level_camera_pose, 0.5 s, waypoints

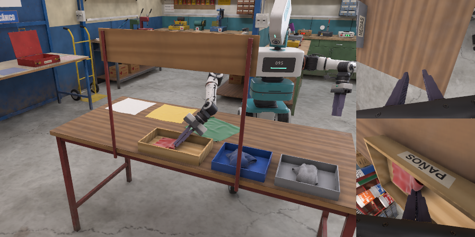R -10 692 1296, -70 64 -32, 72 60 -35, 3. L 875 581 1435, -14 94 -32, 4 32 95, 38. Base. Camera 1523, 0 39 92, 100 0 0
R497673574430564468572560465003 L719645609486594468504532595038 B500500500

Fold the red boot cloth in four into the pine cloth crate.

R498673574440571463579547461000
